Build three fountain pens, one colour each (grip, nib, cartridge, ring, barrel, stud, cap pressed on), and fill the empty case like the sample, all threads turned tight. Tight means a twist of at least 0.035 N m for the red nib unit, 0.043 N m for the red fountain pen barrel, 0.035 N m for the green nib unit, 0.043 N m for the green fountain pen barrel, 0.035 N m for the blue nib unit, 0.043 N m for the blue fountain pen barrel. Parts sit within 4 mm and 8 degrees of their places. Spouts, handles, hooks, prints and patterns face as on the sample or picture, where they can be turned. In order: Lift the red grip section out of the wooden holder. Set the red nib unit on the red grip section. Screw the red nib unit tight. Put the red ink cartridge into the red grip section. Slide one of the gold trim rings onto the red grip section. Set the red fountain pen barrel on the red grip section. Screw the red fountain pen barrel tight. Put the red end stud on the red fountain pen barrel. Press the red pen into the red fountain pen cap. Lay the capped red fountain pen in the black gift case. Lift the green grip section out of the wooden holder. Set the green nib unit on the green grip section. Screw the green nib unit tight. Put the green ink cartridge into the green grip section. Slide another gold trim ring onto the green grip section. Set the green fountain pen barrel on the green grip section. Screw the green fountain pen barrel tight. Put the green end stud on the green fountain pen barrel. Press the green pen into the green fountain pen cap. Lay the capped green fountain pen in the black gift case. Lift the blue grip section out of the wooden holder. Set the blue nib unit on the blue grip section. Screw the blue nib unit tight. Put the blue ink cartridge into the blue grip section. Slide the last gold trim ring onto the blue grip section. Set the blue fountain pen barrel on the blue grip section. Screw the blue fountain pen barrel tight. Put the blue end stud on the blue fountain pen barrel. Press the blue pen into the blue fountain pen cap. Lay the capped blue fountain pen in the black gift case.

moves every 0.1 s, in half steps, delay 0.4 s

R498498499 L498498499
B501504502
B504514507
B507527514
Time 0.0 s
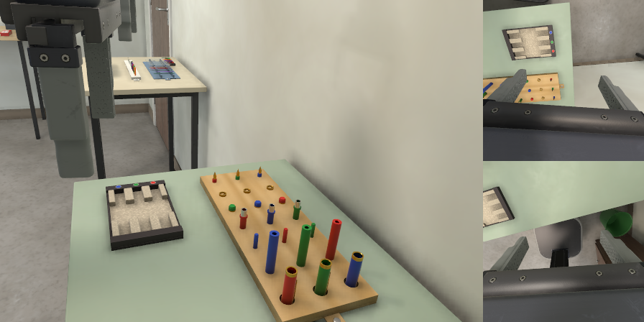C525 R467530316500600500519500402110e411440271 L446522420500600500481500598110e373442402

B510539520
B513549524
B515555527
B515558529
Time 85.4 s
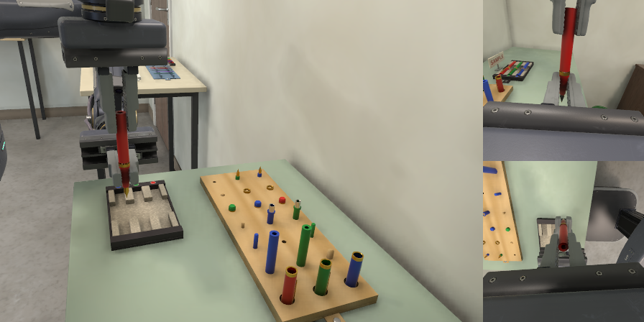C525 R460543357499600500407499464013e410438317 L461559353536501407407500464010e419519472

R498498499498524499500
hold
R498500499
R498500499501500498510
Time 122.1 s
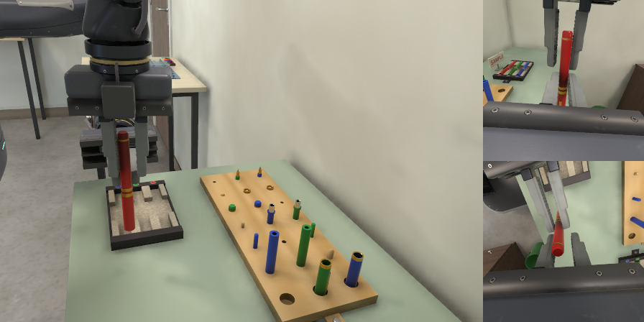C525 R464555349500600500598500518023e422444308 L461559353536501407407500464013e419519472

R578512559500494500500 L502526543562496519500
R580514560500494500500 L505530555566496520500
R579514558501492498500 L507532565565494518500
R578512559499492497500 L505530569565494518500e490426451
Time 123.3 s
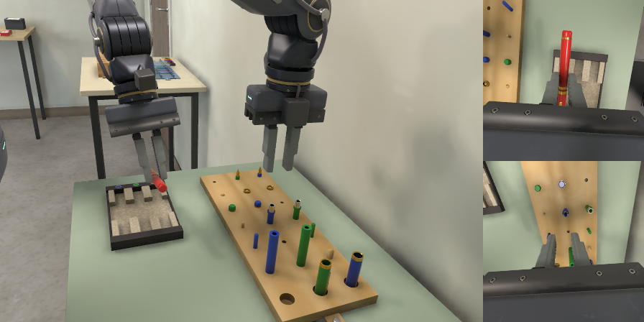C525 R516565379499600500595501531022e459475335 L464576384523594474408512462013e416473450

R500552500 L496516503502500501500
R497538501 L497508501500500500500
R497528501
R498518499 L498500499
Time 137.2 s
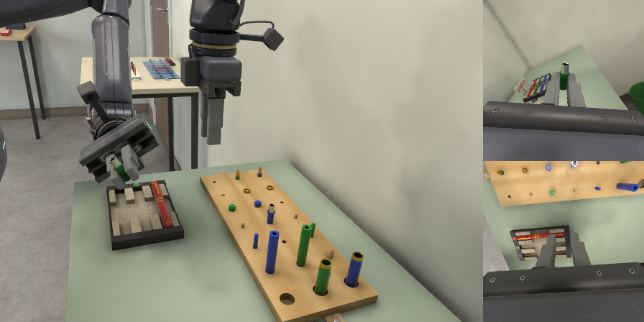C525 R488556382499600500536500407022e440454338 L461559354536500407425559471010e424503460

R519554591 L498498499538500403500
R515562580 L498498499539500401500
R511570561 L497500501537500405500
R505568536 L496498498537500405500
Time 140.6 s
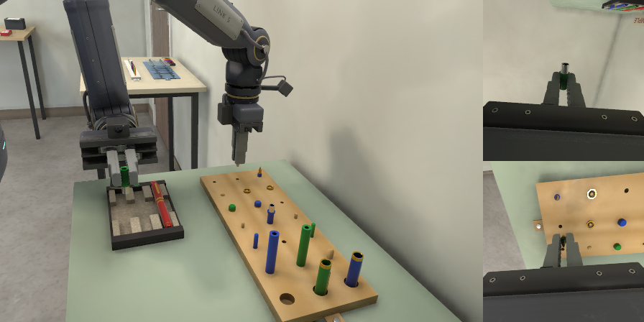C525 R498580418500600500536500407008e452482367 L460559354535500406594500535010e427482412

R470446406
R464450409
R454454411
R445460416
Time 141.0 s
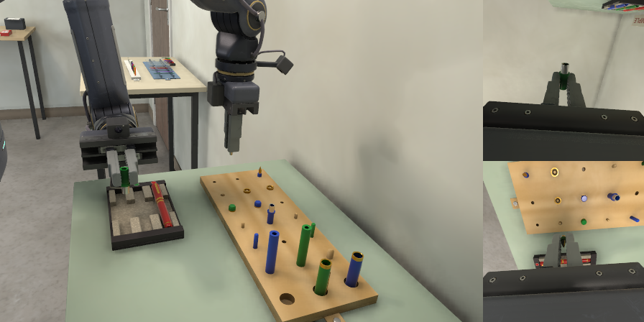C525 R494566400500600501536500407008e448465352 L461559354535500406594500535010e427482412

R434464420
R427472425
R421478433
R419484446
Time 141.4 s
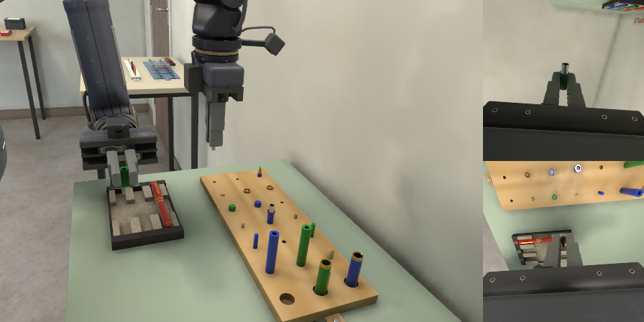C525 R487555380500600501536500407008e439452335 L461559354535500406594500535010e427482412

R433498464
R450510479
R471518491
R486520498
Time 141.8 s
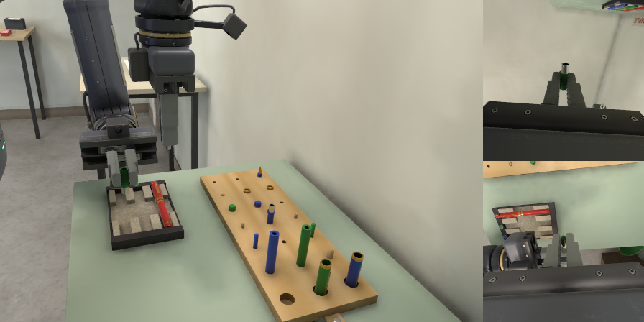C525 R471549363500600501536500407008e424443321 L460559354535500406594500535010e427482412

R494514499
hold
hold
R499500502
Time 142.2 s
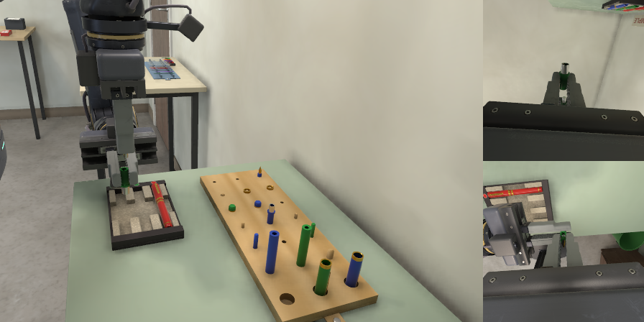C525 R460551357500600500536500407008e418441315 L461559354535500406594500535010e427482412

R499502502
R499508502
R497512501
R497514501
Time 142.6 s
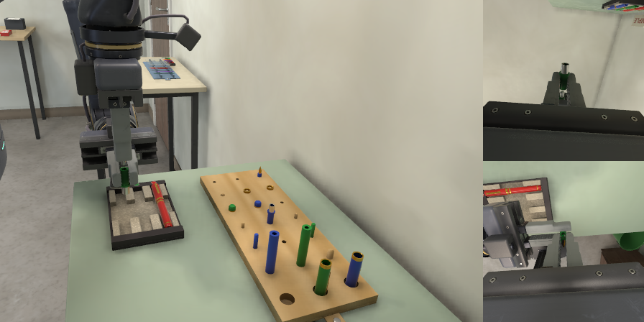C525 R460553357500600500536500407008e418441316 L461559354535500406594500535010e427482412

R497512501500508500500
R497508501500544500500
R498502499500584500500
R497500501498602499500
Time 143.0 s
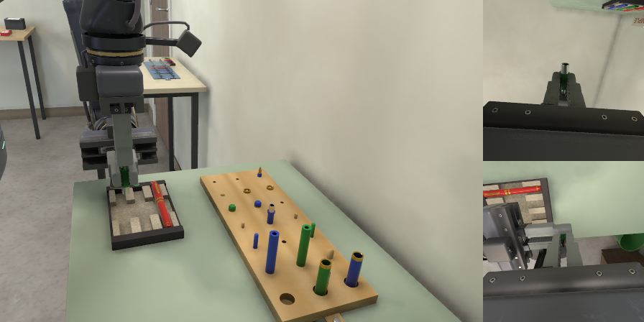C525 R460555357500600500536500407008e420441317 L461559354535500406594500535010e427482412

R497500501498606499500
R497502501501604498500
R497502501501604498500
R497500501500606500500
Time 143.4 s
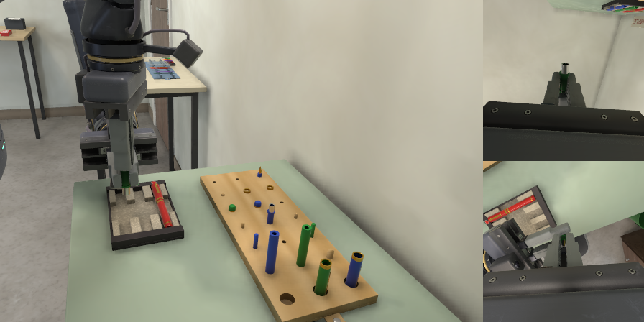C525 R460556357500600500494500400008e420441319 L461560354535501406594500535010e427482412

R499502502500604500500
R499502502500606500500
R499502502500606500500
R497502501500604500500
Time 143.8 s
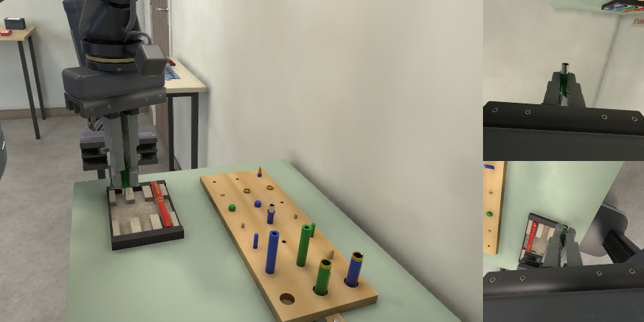C525 R460556357500600500425500434008e418440323 L461560354535500406594500535010e427482412

R499502502500596500500
R499502502501562498500
R499500502501524498500
hold
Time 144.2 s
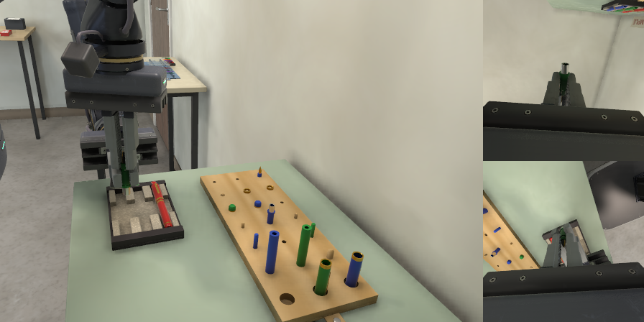C525 R460556357500600500400500507008e416439328 L461560354535501406594500535010e427482412

hold
R497498501500500500500
hold
hold
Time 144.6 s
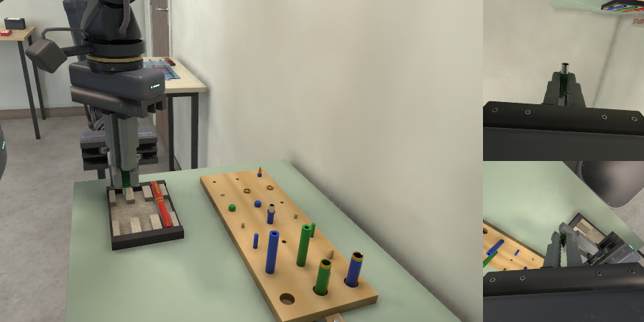C525 R460556357500600500410500543008e414439331 L461559354535501406594500535010e427482412

hold
R497498501
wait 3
R497500501500500500510
R497500501500500500507
hold
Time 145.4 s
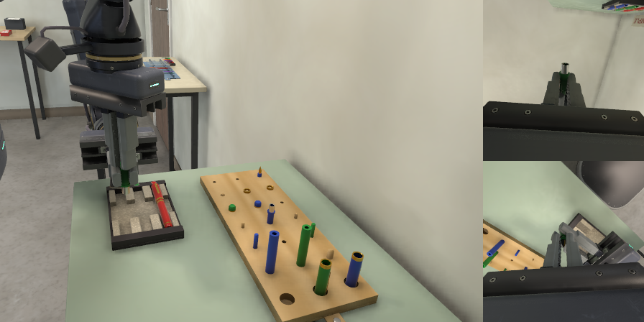C525 R459556357500600500410500543008e414439331 L461559354535500406594500535010e427482412

hold
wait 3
R500498500500468500500
R500500500500420500500
R499502502500392500500
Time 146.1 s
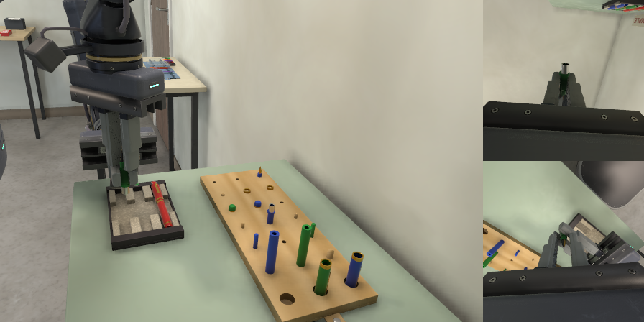C525 R459556357500600500410500543018e414439331 L460559354535500406594500535010e427482412

R497500501500386500500
R497498501502384501500
R497498501502382501500
R498498499501382498500
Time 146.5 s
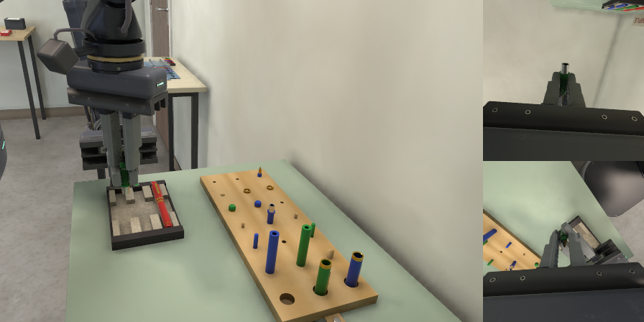C525 R460556357500600500401500516015e415439329 L461559354535500406594500535010e427482412

R498498499501382498500
R497498501500384500500
R497498501498382499500
R497498501500384500500
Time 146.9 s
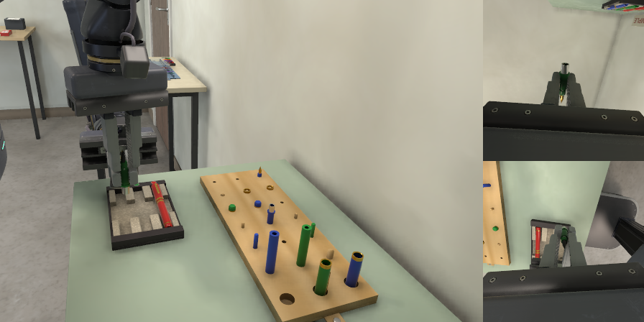C525 R460556357500600500425500434015e418440324 L461559354535500406594500535010e427482412

R497498501500384500500
R499498502500384500500
R497498501500384500500
R497498501500382500500
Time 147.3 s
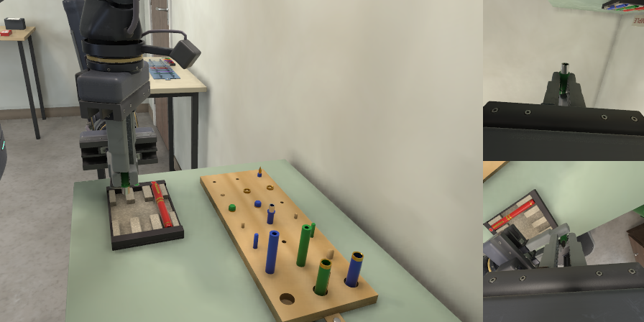C525 R460556357500600500505500400015e420441319 L461559354535500406594500535010e427482412

R497498501500382500500
R497498501501382498500
R497498501501382498500
R498498499498384499500
